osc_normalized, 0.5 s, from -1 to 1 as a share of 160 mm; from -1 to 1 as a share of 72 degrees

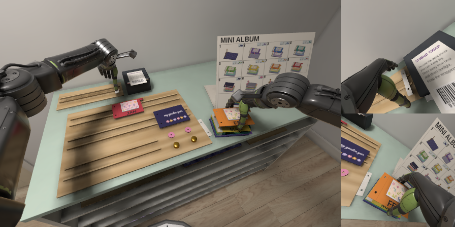R 506 -192 869, 1 2 -100, 98 19 1, 86, tips 16 -2 125, 24 99 126, 6 98 126, -10 43 56, -22 42 51. L 695 349 853, -4 10 -99, -86 -51 -2, 96, tips 15 13 123, 21 -106 124, 4 -106 126, -12 -107 121, -28 -104 102. Base. Head 6 46. Camera 104 8 1272, 69 7 -72, 10 -100 0

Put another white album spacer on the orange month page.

[-0.003, -0.001, -0.056, 0.000, 0.000, 0.000, -0.48, -0.010, 0.000, -0.001, 0.000, 0.000, 0.000, 0.000, 0.000, 0.000, 0.000, 0.000, 0.000, 0.000, 0.000, 0.000, 0.000, 0.000, 0.000, 0.000, 0.000, 0.000, -1.00, 0.000, 0.000, 0.000, 0.000, 0.000, 0.000, 0.000, 0.000, 0.000, 0.000, 0.000, 0.000, 0.000, 0.000, 0.000, 0.000, 0.000, 0.000, 0.000, 0.000]
